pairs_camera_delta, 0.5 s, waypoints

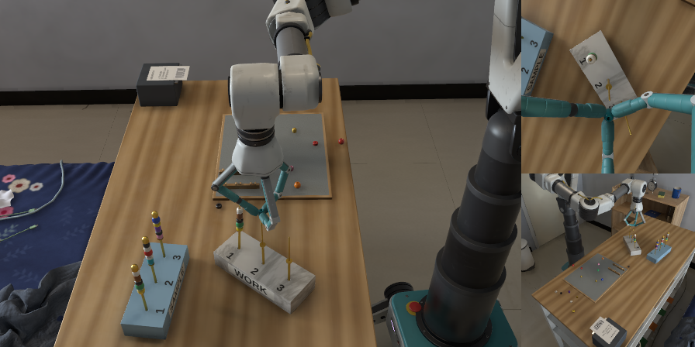R 2 91 1051, 4 75 66, 98 8 -16, 8, tips 0 -9 167, 9 6 167, -10 5 167. Base. Camera 1729, -4 -75 -66

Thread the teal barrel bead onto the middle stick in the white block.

position x=+0 y=+2 z=+8 grip=-8 thumb thumb_x=+0 thumb_y=+1 thumb_z=-1 index index_x=-2 index_y=-2 index_z=-1 middle middle_x=+3 middle_y=-1 middle_z=-1 | base forward=+0 left=+0 turn_left=+0.0
